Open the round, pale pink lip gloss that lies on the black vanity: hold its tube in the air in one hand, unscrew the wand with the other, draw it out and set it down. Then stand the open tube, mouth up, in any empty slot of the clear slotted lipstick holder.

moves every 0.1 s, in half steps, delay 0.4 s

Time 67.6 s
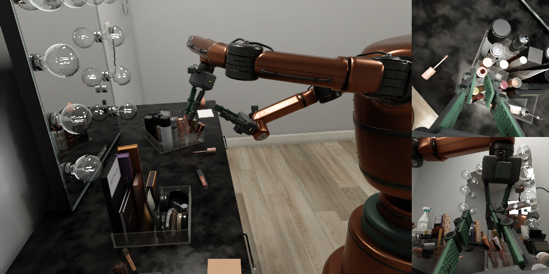C525 R513613551433443452459475588040e634607590 L480612543460587471441500581018e528548478

L502512501
L500514500
L500514500
L501514498
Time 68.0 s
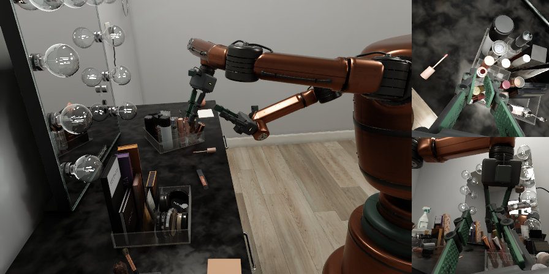C525 R513613551433443452459475588040e634607590 L481614543460587471441500581018e528549478

L501512498
L501512498
L500512500
L502512501
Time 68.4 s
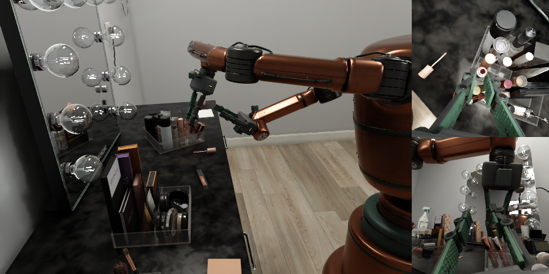C525 R513613551433443452459475588040e634607590 L481617543460587471441500581018e528550478

L502512501
L502512501
L500498500
hold
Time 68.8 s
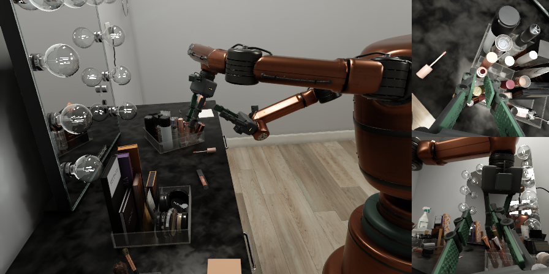C525 R513613551433443452459475588040e634607590 L481619543460587471441500581018e528551478

hold
hold
hold
hold
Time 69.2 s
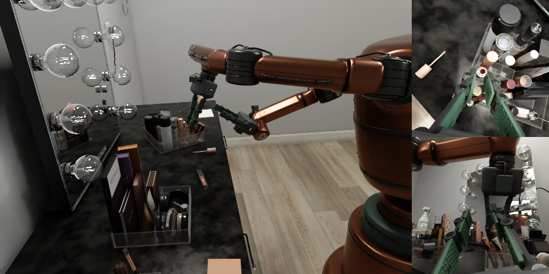C525 R513613551433443452459475588040e634607589 L481619543460587471441500581018e528551478

L503500499500500500510
L503500499500500500508
hold
L500498500
L500496500
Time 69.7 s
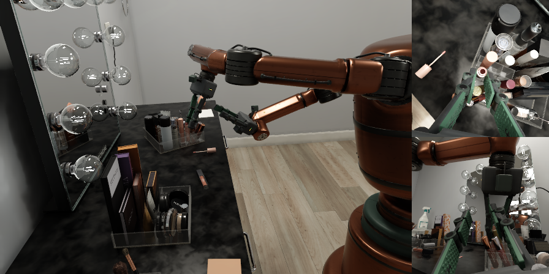C525 R513613551433443452459475588040e634607590 L481619543460587471441500581018e528551478

L500490500
L502480501
L502462501
L502444501
